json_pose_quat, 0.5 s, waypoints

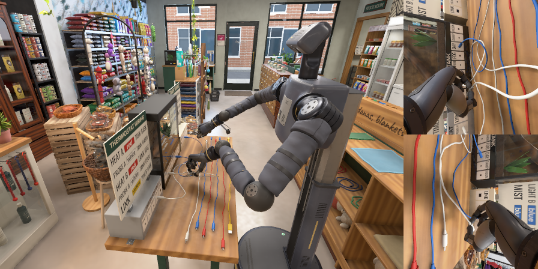R 537 -354 934, 46 -45 -77, 70 71 0, 1, tips 18 35 106, 18 57 108, 7 45 63, -10 43 55, -22 42 51. L 536 84 932, 47 43 -77, -67 74 1, 1, tips 17 -35 106, 18 -58 108, 6 -45 63, -10 -43 56, -22 -42 51. Base. Camera 388 901 1526, 10 -91 -41, -99 -11 0
{"right": {"position": [0.537, -0.354, 0.934], "rotation": [0.314, 0.357, 0.870, -0.127], "gripper": 0.001, "thumb": [0.018, 0.035, 0.106], "index": [0.018, 0.057, 0.108], "middle": [0.007, 0.045, 0.063], "ring": [-0.010, 0.043, 0.055], "little": [-0.022, 0.042, 0.051]}, "left": {"position": [0.536, 0.084, 0.932], "rotation": [0.314, -0.335, 0.880, 0.124], "gripper": 0.001, "thumb": [0.017, -0.035, 0.106], "index": [0.018, -0.058, 0.108], "middle": [0.006, -0.045, 0.063], "ring": [-0.010, -0.043, 0.056], "little": [-0.022, -0.042, 0.051]}, "base": [0.000, 0.000, 0.000]}

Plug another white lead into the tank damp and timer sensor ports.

{"right": {"position": [0.554, -0.329, 0.944], "rotation": [0.333, 0.192, 0.920, -0.070], "gripper": 0.000, "thumb": [0.020, 0.056, 0.092], "index": [0.022, 0.038, 0.095]}, "left": {"position": [0.554, -0.014, 0.942], "rotation": [0.332, -0.181, 0.923, 0.067], "gripper": 0.000, "thumb": [0.020, -0.052, 0.097], "index": [0.022, -0.042, 0.098], "ring": [-0.010, -0.043, 0.055]}}
